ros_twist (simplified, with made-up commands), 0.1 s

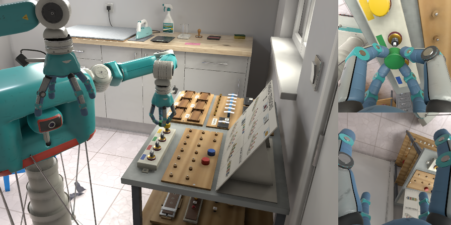R 438 -87 1157, 0 0 -100, 0 100 0, 126, tips 0 -73 123, 72 0 123, 0 72 123, -72 0 123. L 342 359 909, -1 -1 -100, 60 80 -1, 25, tips 0 20 122, 20 0 122, 0 -19 122, -18 0 122. Base. Camera 1072 -431 1450, -60 68 -42, 75 67 2

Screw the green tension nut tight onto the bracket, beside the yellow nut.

right_twist: {linear: {x: 0.000, y: 0.000, z: 0.000}, angular: {x: 0.00, y: 0.00, z: 0.00}}
right_gripper: {position: 0.126}
right_thumb: {thumb_x: 0.000, thumb_y: 0.000, thumb_z: 0.000}
right_index: {index_x: 0.000, index_y: 0.000, index_z: 0.000}
right_middle: {middle_x: 0.000, middle_y: 0.000, middle_z: 0.000}
right_ring: {ring_x: 0.000, ring_y: 0.000, ring_z: 0.000}
left_twist: {linear: {x: -0.003, y: -0.001, z: -0.087}, angular: {x: 0.00, y: 0.00, z: 0.00}}
left_gripper: {position: 0.010}
left_thumb: {thumb_x: 0.000, thumb_y: 0.000, thumb_z: 0.000}
left_index: {index_x: 0.000, index_y: 0.000, index_z: 0.000}
left_middle: {middle_x: 0.000, middle_y: 0.000, middle_z: 0.000}
left_ring: {ring_x: 0.000, ring_y: 0.000, ring_z: 0.000}
cmd_vel: {linear: {x: 0.000, y: 0.000}, angular: {z: 0.00}}
